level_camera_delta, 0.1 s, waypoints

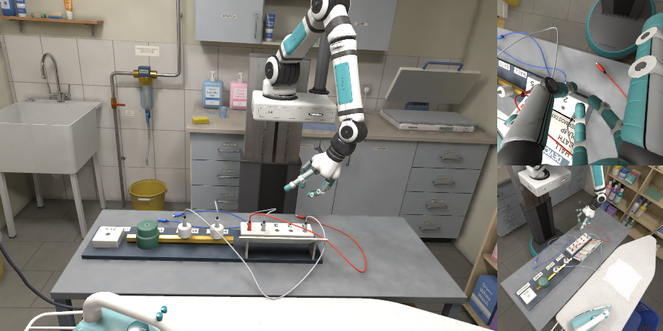R 235 557 1093, -40 90 18, 71 43 -56, 26, tips 0 -21 147, 111 -36 131, 13 17 147, -12 17 146, -109 -35 133. Base. Camera 706, 2 40 92, 100 -6 0

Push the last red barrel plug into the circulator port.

R531532513522491522499t500499500i501500499m500500500r500500499l496499496 B499500500
